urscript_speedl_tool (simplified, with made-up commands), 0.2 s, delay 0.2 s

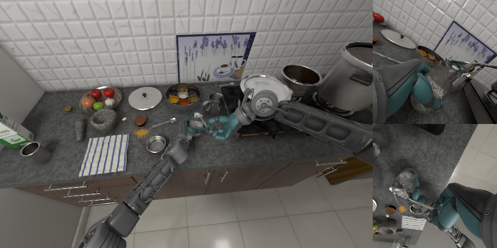R 70 461 336, -97 23 12, 20 95 -23, 0, tips 18 39 107, 19 52 108, 7 46 62, -10 43 55. L 57 598 462, 77 38 52, 56 0 -83, 65, tips 16 -7 125, 20 -87 127, 4 -87 125, -13 -88 122. Base. Camera 658, 0 79 61, 100 0 0

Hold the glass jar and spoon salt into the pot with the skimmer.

right: speedl(in_tool([-0.005, 0.053, 0.008, 0.24, 0.08, -0.54]), a=5)
right: rq_move(255)
right: set_thumb([0.000, 0.000, 0.000])
right: set_index([0.000, 0.000, 0.000])
right: set_middle([0.000, 0.000, 0.000])
right: set_ring([0.000, 0.000, 0.000])
left: speedl(in_tool([0.000, 0.000, 0.000, 0.00, 0.00, 0.00]), a=5)
left: rq_move(122)
left: set_thumb([0.000, 0.000, 0.000])
left: set_index([0.000, 0.000, 0.000])
left: set_middle([0.000, 0.000, 0.000])
left: set_ring([0.000, 0.000, 0.000])
set_base([0.000, 0.000, 0.00])
